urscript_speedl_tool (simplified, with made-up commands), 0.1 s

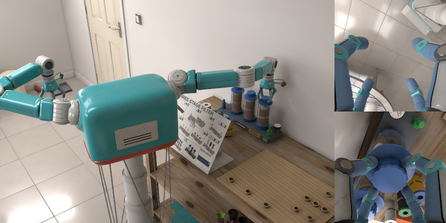R 506 1030 1804, 0 100 0, -95 0 -31, 51, tips 0 -32 123, 32 0 123, 0 32 123, -32 0 123. L -627 912 1649, 0 100 0, 96 0 29, 80, tips 0 46 123, 47 0 123, 0 -47 123, -46 0 123. Base. Camera 1259, -2 52 86, 100 5 0

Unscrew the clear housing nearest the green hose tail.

right: speedl(in_tool([0.006, -0.002, -0.005, 0.01, -0.03, 2.10]), a=5)
right: rq_move(137)
right: set_thumb([0.000, 0.000, 0.000])
right: set_index([0.000, 0.000, 0.000])
right: set_middle([0.000, 0.000, 0.000])
right: set_ring([0.000, 0.000, 0.000])
left: speedl(in_tool([0.000, 0.000, 0.000, 0.00, 0.00, 0.00]), a=5)
left: rq_move(94)
left: set_thumb([0.000, 0.000, 0.000])
left: set_index([0.000, 0.000, 0.000])
left: set_middle([0.000, 0.000, 0.000])
left: set_ring([0.000, 0.000, 0.000])
set_base([0.000, 0.000, 0.00])
